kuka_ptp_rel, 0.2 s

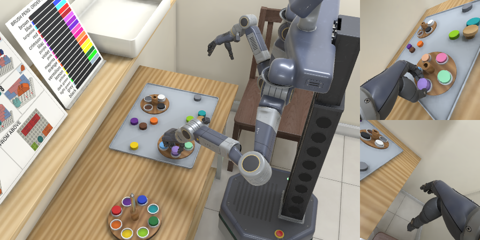R joints 6 13 33 119 16 -100 -33, 402 -341 118, 0 0 -100, 100 0 0, 96, tips 15 -12 123, 21 106 124, 4 106 125, -13 107 122, -28 104 102. L joints 83 66 -108 104 64 -42 -5, 442 267 46, 0 0 -100, -86 50 0, 27, tips 15 -24 124, 24 -67 125, 6 -67 125, -10 -42 56, -22 -42 51. Torso joints 556. Base. Camera 63 1384 1357, 22 -68 -70, -95 -31 0

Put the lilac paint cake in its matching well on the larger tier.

L: PTP_REL {A1 0.08, A2 -0.56, A3 -0.51, A4 -0.55, A5 -0.37, A6 0.49, A7 -0.38}
L: GRIP(12.7)
